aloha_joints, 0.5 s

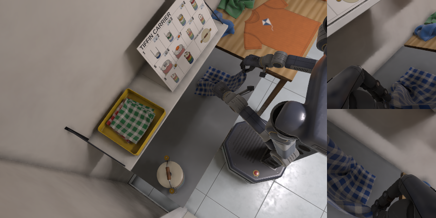R joints -17 -31 8 112 0 -37 13, 347 -177 140, 12 8 -99, 99 0 12, 0, tips 17 41 125, 25 46 124, 8 53 125, -10 43 56, -22 42 51. L joints 2 -16 -19 116 10 -55 -9, 385 43 223, 12 -20 -97, -91 37 -19, 0, tips 14 -40 125, 24 -50 126, 6 -52 126, -10 -43 56, -22 -41 51. Torso joints 785. Base. Camera 205 588 1484, 29 -21 -93, -82 -56 -13
[0.039, -0.271, -0.324, 2.029, 0.169, -0.963, -0.150, 0.00, 0.014, -0.040, 0.125, 0.024, -0.050, 0.126, 0.006, -0.052, 0.126, -0.010, -0.043, 0.056, -0.022, -0.041, 0.051, -0.292, -0.547, 0.143, 1.949, 0.001, -0.637, 0.226, 0.00, 0.017, 0.041, 0.125, 0.025, 0.046, 0.124, 0.008, 0.053, 0.125, -0.010, 0.043, 0.056, -0.022, 0.042, 0.051, 0.785, 0.000, 0.000, 0.000]

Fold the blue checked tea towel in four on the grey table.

[0.044, -0.278, -0.301, 2.173, 0.192, -1.064, -0.159, 0.00, 0.017, -0.066, 0.115, 0.020, -0.039, 0.121, 0.005, -0.039, 0.119, -0.010, -0.042, 0.056, -0.021, -0.041, 0.051, -0.568, -0.572, 0.569, 2.153, 0.477, -0.810, -0.128, 0.00, 0.017, 0.064, 0.115, 0.020, 0.037, 0.120, 0.006, 0.041, 0.119, -0.011, 0.043, 0.056, -0.022, 0.042, 0.051, 0.785, 0.000, 0.000, 0.000]
